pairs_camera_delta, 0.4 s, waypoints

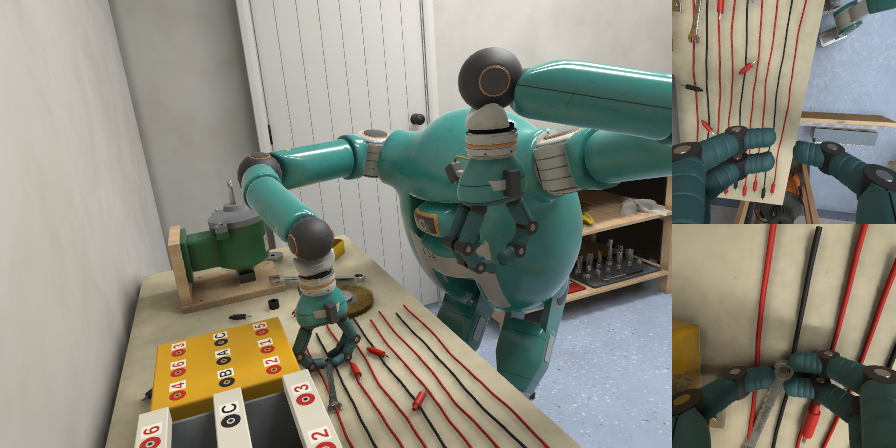R -11 246 854, 12 95 30, 86 -25 44, 8, tips 0 -16 129, 12 12 130, -12 7 130. L 205 55 636, 11 95 29, 92 -21 34, 14, tips 0 16 130, 12 -15 131, -12 -15 131. Base. Camera 1282, -12 -95 -29

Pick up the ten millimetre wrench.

R: position x=-1 y=+2 z=+1 rotation rx=+0.1 ry=+0.0 rz=+0.1 grip=-8 thumb thumb_x=+0 thumb_y=+6 thumb_z=-2 index index_x=+0 index_y=-4 index_z=-1 middle middle_x=+0 middle_y=-1 middle_z=-1 | L: position x=+0 y=+0 z=+0 grip=-1 thumb thumb_x=+0 thumb_y=-1 thumb_z=+0 index index_x=+0 index_y=+0 index_z=+0 middle middle_x=+0 middle_y=+0 middle_z=+0
